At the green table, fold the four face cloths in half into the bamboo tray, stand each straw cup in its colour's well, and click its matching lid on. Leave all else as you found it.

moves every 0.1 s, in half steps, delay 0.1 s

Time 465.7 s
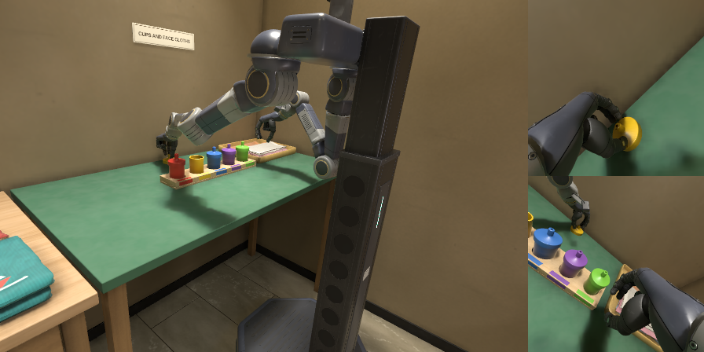C519 R507563575486598510419483556032t516523624i524571625m506570625r490540566l479539559e572576522 L400590575487598518560522423032t515476625i524430626m506429626r490460566l479461560e454537474

hold
Lt500494500i500506500m500506500
hold
Lt500494500i500506500m500506500
L504498499t500495500i500506500m500506500
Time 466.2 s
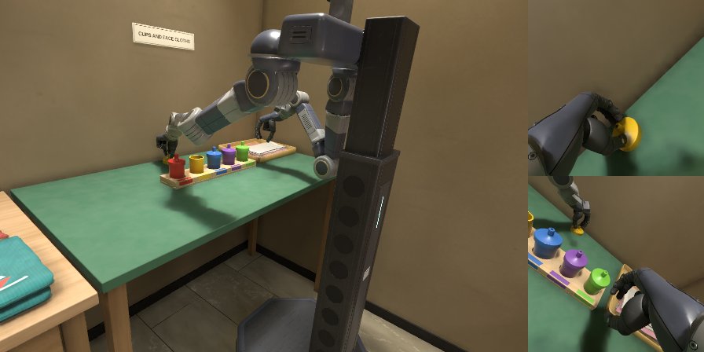C519 R507563575486599510419483556032t516523624i524571625m506570625r490540566l479539559e572576522 L400590575486598518560522423021t515471625i524435626m506434626r490460566l479461560e454537474

Lt500495500i500506500m500506500e497494503
Lt500495500i500506500m500506500
L500498497t500495500i500506500m500506500
Lt500494500i500506500m500506500
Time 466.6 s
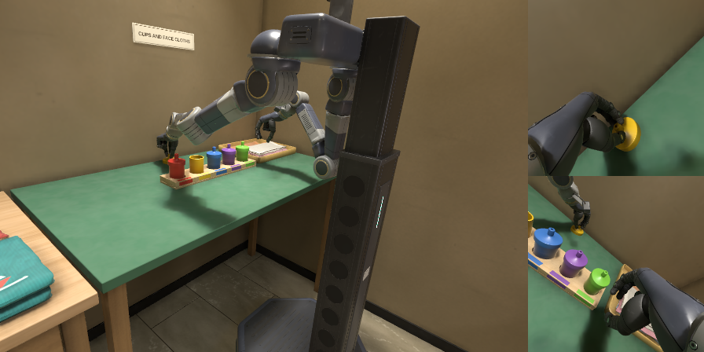C519 R507563575486599510419483556032t516523624i524571625m506570625r490540566l479539559e572576522 L400590575486598518560522423009t515466625i524442626m507441626r490460566l479461560e453537474

Lt500499499i500506499m500501499
Lt500491497i499504498m499504497l500500499
Lt501484494i498505497m499507496r500500497l501500497
Lt502482494i498506497m499508496
